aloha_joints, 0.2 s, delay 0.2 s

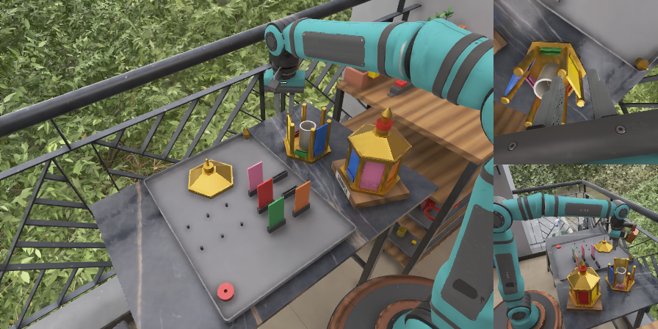R joints -9 4 99 0 76 43, 692 96 922, 0 0 -100, 56 83 0, 28. Camera 5 480 1479, 67 -24 -71, -40 -91 -8
[-0.152, 0.075, 1.726, -0.002, 1.332, 0.751, 0.26]

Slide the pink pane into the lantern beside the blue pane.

[-0.282, 0.023, 1.781, -0.003, 1.335, 1.231, 0.26]
